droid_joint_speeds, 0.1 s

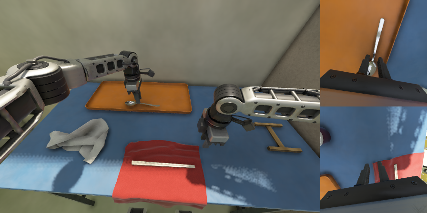R joints 81 47 -96 122 78 -82 -13, 352 -154 57, 0 0 -100, -100 2 0, 24. L joints 84 15 -97 46 -83 78 -60, 587 136 48, -3 -8 -100, -100 1 3, 24. Torso joints 391. Base. Camera 121 4 466, 70 3 -71, 4 -100 0

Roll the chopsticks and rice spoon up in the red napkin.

[0.00, 0.00, 0.00, 0.00, 0.00, 0.00, 0.00, 0.78, -0.18, -0.10, 0.18, -0.51, 0.26, 0.04, -0.43, 0.78, 0.000, 0.000, 0.000, 0.00]
